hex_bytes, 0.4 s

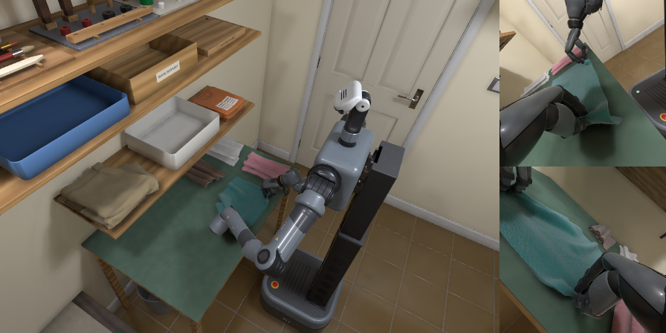R 181 1345 1119, -6 100 3, -94 -6 32, 3, tips 18 29 123, 24 48 124, 6 49 125, -13 47 121. L -3 1326 866, 1 100 3, -34 3 -94, 0, tips 16 -51 121, 25 -66 125, 6 -69 123, -14 -60 120. Base. Camera 1365, 5 71 70, 100 -7 0

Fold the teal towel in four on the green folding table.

7058416B18197F0815FFF80080080080080080080080080080080080082E70685181E80B7FFFFF800800800800800800800800800800800800800800800
